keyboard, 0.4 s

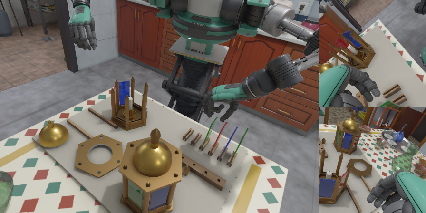R -226 270 721, 25 96 -9, 3 -10 -99, 30, tips 15 24 124, 21 69 126, 4 69 125, -12 70 122, -28 72 109. L 217 360 462, -1 100 0, 82 1 -57, 23, tips 15 -28 125, 24 -65 125, 6 -66 125, -10 -40 66, -22 -39 59. Base. Camera 515, 6 60 80, 99 -10 0

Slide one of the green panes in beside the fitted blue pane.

R> x1 L> a2 f9 w1 x10 thumb 0 -6 1 index 0 4 0 middle 0 5 0
